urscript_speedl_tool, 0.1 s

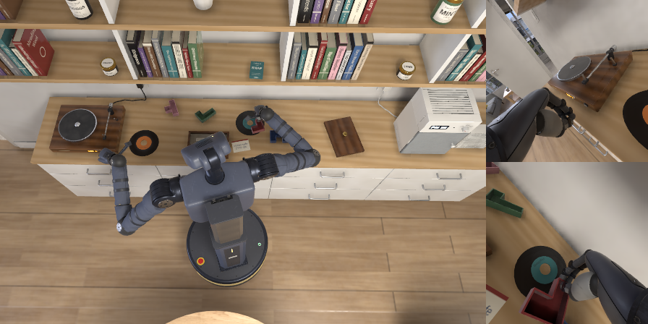R 93 1728 1080, 0 100 -1, -24 1 97, 0, tips 15 40 124, 24 53 125, 6 54 125, -10 42 56, -22 42 51. L -702 1712 829, -11 97 22, 86 21 -47, 0, tips 15 -45 123, 24 -51 125, 6 -51 124, -10 -43 56, -22 -42 51. Base. Camera 1829, 0 91 42, 100 0 0

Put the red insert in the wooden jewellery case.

speedl(in_tool([0.156, 0.008, -0.001, 0.03, 0.01, -0.69]), a=5) # right
rq_move(255) # right
set_thumb([0.000, 0.000, 0.000]) # right
set_index([0.000, 0.000, 0.000]) # right
set_middle([0.000, 0.000, 0.000]) # right
set_ring([0.000, 0.000, 0.000]) # right
set_little([0.000, 0.000, 0.000]) # right
speedl(in_tool([0.000, 0.000, 0.000, 0.00, 0.00, 0.00]), a=5) # left
rq_move(255) # left
set_thumb([0.000, 0.000, 0.000]) # left
set_index([0.000, 0.000, 0.000]) # left
set_middle([0.000, 0.000, 0.000]) # left
set_ring([0.000, 0.000, 0.000]) # left
set_little([0.000, 0.000, 0.000]) # left
set_base([0.000, 0.000, 0.00])
